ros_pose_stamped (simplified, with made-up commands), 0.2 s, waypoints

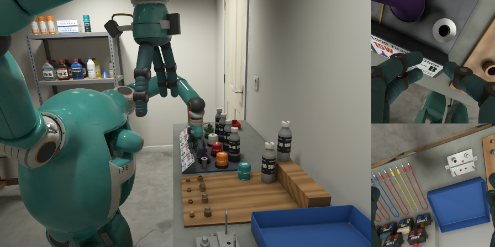R 388 -327 492, 0 0 -100, 0 100 0, 126, tips 0 -75 146, 12 74 147, -12 74 147. L 327 329 99, -6 8 -99, 59 -80 -10, 24, tips 0 21 145, 12 -20 147, -12 -20 147. Base. Camera 534 -736 572, -22 93 -29, 98 22 -4
right_pose: {position: {x: 0.3883, y: -0.3269, z: 0.4921}, orientation: {x: 0.000, y: -1.000, z: 0.000, w: 0.001}}
right_gripper: {position: 0.1261}
right_thumb: {thumb_x: 0.0000, thumb_y: -0.0749, thumb_z: 0.1456}
right_index: {index_x: 0.0115, index_y: 0.0736, index_z: 0.1467}
right_middle: {middle_x: -0.0115, middle_y: 0.0736, middle_z: 0.1467}
left_pose: {position: {x: 0.3269, y: 0.3286, z: 0.0989}, orientation: {x: -0.949, y: -0.311, z: 0.016, w: 0.048}}
left_gripper: {position: 0.0238}
left_thumb: {thumb_x: 0.0000, thumb_y: 0.0210, thumb_z: 0.1450}
left_index: {index_x: 0.0115, index_y: -0.0199, index_z: 0.1467}
left_middle: {middle_x: -0.0115, middle_y: -0.0199, middle_z: 0.1467}
base: {forward: 0.0000, left: 0.0000, turn_left: 0.000}

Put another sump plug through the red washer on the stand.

right_pose: {position: {x: 0.3881, y: -0.3268, z: 0.4925}, orientation: {x: 0.000, y: -1.000, z: -0.001, w: 0.000}}
left_pose: {position: {x: 0.3472, y: 0.2747, z: 0.0935}, orientation: {x: -0.959, y: -0.281, z: 0.015, w: 0.044}}
left_gripper: {position: 0.0235}
left_thumb: {thumb_x: 0.0000, thumb_y: 0.0202, thumb_z: 0.1449}
left_index: {index_x: 0.0115, index_y: -0.0204, index_z: 0.1467}
left_middle: {middle_x: -0.0115, middle_y: -0.0200, middle_z: 0.1466}
base: {forward: 0.0000, left: -0.0001, turn_left: 0.000}
